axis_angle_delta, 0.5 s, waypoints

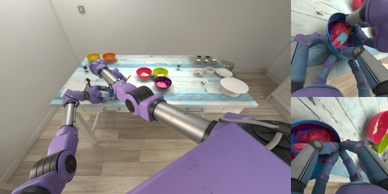R 830 -235 79, 23 -54 -81, -52 -77 37, 7, tips 0 -14 177, 12 -3 178, -2 13 178, -13 1 177. L 793 -111 54, 30 -81 -50, 17 -47 87, 15, tips 0 10 179, 50 -1 181, 0 -25 179, -50 -1 181. Camera 91 -39 671, 61 -34 -71, -48 -88 0

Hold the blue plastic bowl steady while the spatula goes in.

right position: 0.0 0.1 -0.3; rotation: 0.65 -0.75 -0.04 0.1; gripper: 0.0; thumb: 0.0 0.1 -0.1; index: -0.5 0.3 -0.4; middle: 0.2 -0.6 -0.4; ring: 0.4 -0.1 -0.3
left position: 0.0 0.0 0.0; rotation: -0.98 -0.20 -0.09 0.1; gripper: 1.3; thumb: 0.0 -0.3 -0.1; index: -0.3 0.1 0.0; middle: 0.0 0.0 0.0; ring: 0.3 0.0 0.0
